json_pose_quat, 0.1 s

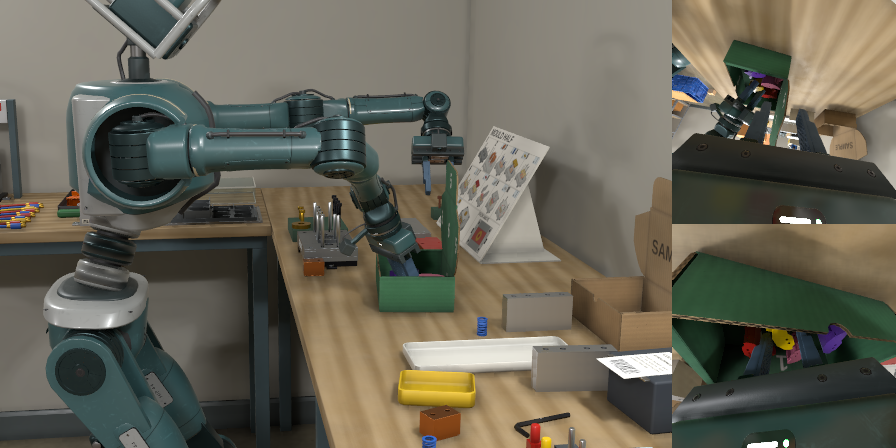R 533 38 886, 42 18 -89, -39 92 0, 34. L 629 229 1036, -7 -63 -77, 100 -10 -1, 36. Base. Camera 207 -1697 1386, 10 97 -21, 99 -10 0
{"right": {"position": [0.533, 0.038, 0.886], "rotation": [0.228, -0.192, 0.953, 0.047], "gripper": 0.034}, "left": {"position": [0.629, 0.229, 1.036], "rotation": [0.221, 0.696, 0.634, -0.254], "gripper": 0.036}, "base": [0.000, 0.000, 0.000]}

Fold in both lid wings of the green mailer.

{"right": {"position": [0.531, 0.037, 0.904]}}
